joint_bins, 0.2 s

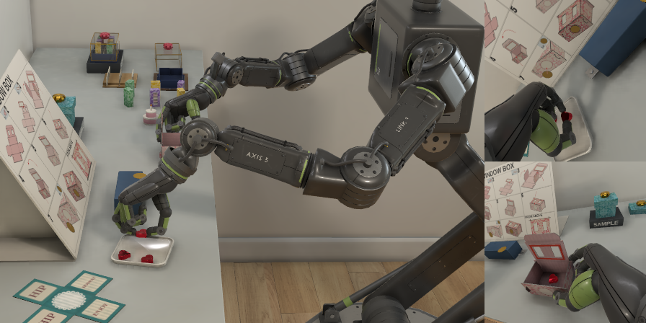R joints 43 33 -49 100 45 -46 72, 562 -30 857, 7 76 -64, 100 -9 1, 31, tips 15 20 124, 15 89 125, 6 45 63, -10 43 56, -22 42 51. L joints 54 45 -39 73 42 -68 4, 631 406 837, 2 24 -97, -99 11 0, 8, tips 18 -30 106, 18 -62 108, 7 -45 65, -10 -41 58, -22 -41 53. Torso joints 342. Base. Camera 570 1713 1576, -8 -91 -41, -100 8 4

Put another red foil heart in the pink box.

128 128 128 128 128 128 128 44 128 128 128 128 128 128 128 128 128 128 128 128 128 128 128 131 129 129 130 129 123 128 16 128 128 128 128 128 128 128 129 129 128 128 129 128 128 128 128 128 128 128
